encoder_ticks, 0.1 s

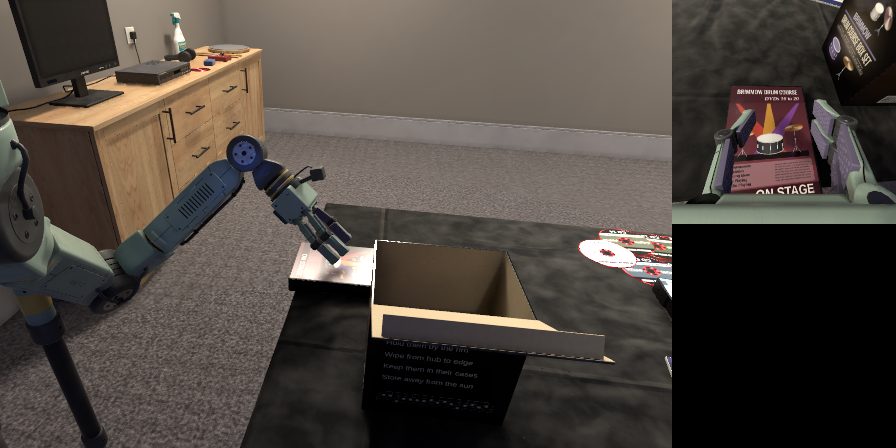R joints -112 38 58 118 108 88 17, 594 354 87, 75 -14 -64, -6 -99 13, 70. Torso joints 618. Camera 669 -347 531, -10 86 -49, 99 14 3
778,2485,2705,3390,3272,3051,2245,70,618

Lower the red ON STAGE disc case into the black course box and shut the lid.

781,2474,2733,3379,3310,3049,2251,70,618
